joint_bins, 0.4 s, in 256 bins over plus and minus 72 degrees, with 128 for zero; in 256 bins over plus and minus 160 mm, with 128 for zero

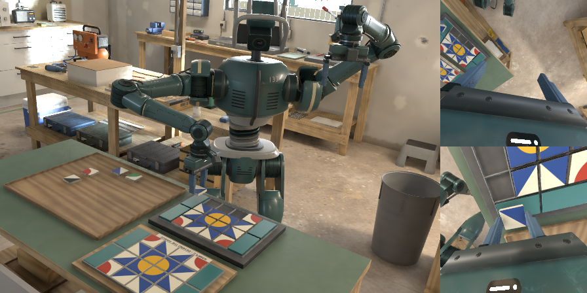R joints 91 54 -107 123 -99 76 19, 362 -205 70, -1 -1 -100, 78 -62 0, 47. L joints 157 47 -118 99 -45 107 -132, 349 242 458, 1 0 -100, 0 100 0, 110. Torso joints 424. Base. Camera 1681 -238 750, -93 7 -37, 5 100 7

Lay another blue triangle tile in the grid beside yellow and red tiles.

124 91 133 95 135 128 131 98 128 128 128 128 128 128 128 255 128 128 128 128
